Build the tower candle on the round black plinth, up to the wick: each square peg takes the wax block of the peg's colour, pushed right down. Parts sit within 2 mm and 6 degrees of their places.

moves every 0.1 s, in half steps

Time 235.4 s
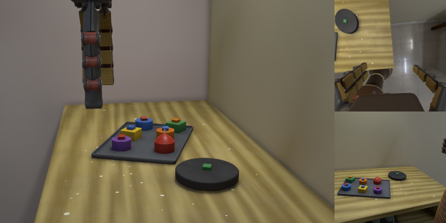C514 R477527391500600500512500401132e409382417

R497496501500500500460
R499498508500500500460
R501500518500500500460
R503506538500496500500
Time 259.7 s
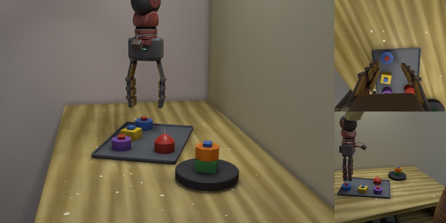C514 R486566548500600499598500479070e428423499

R489524519
R497516503
hold
hold
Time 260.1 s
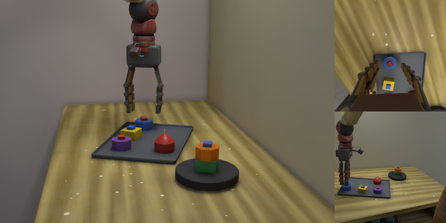C514 R485571551500600500598500479070e429427501

hold
hold
hold
R498498499
R496510498
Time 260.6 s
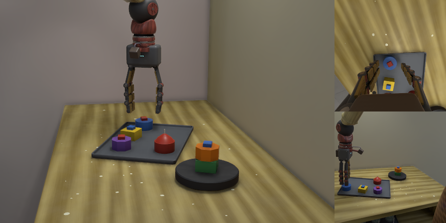C514 R485571551500600500598500479070e429427501

R495524498
R493534495
R497534497500500500460
R499524497500500500460
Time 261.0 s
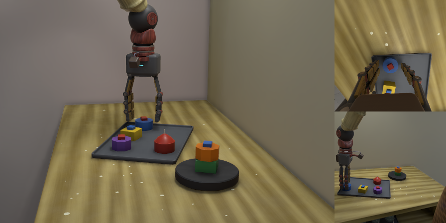C514 R484578551500600500598500479070e430431502

R499514497500500500460
R496504498
hold
R498496499501500498460
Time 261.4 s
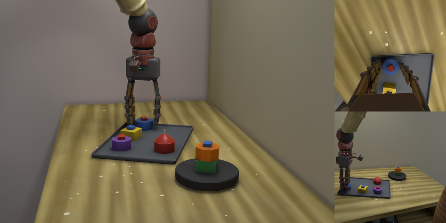C514 R484580551500600500598500479057e431433503

R499494497501500498460
R499496497500500500460
R499496497500500500490
R499496497502500501490
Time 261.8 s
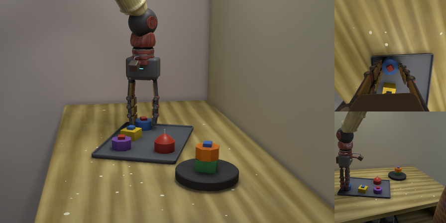C514 R484580551500600500598500479050e431433503

R498496499502500501490
R498496499500500500500
hold
hold
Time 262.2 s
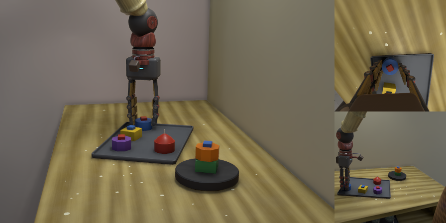C514 R484579551500600500598500479050e431433503

R497494497
R498486495
R501474492
R508458477
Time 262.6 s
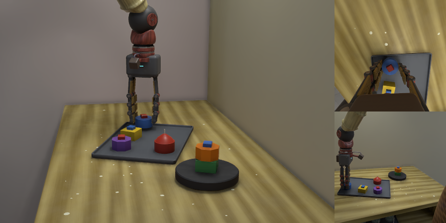C514 R485577551500600500598500479050e430431502

R516448454500502500500
R528444427500506500500
R537450407500512500500
R544458395500516500500
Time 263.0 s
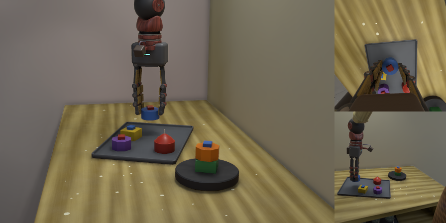C514 R491567536500600501596500474050e431422493

R545464393499518502500
R545466393497520501500
R543466392498520499500
R541468391498520499500
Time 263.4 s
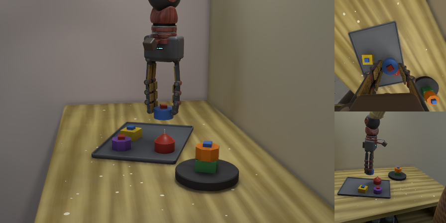C514 R500561514500600501592500461050e435416480

R544468390498520499500
R544470390498520499500
R546472391500518500500
R546474391500518500500
